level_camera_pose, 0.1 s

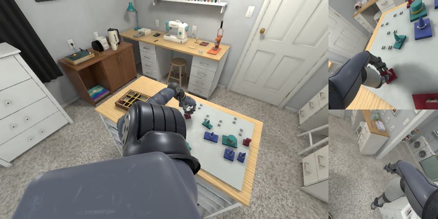R 459 247 -108, 0 100 0, 98 0 19, 96, tips 15 -12 123, 21 106 124, 4 106 125, -13 107 122, -28 104 102. L 157 628 576, 0 100 0, -98 0 -18, 8, tips 15 -36 124, 23 -59 125, 6 -58 125, -10 -41 61, -21 -39 55. Base. Head 79 46. Camera 1540, 0 72 69, 100 0 0
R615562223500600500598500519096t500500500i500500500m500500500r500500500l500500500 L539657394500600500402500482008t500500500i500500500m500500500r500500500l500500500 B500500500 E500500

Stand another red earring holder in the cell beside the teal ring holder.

L539657394500600500402500482000t501490497i500504499m500504498r500500497l500500499
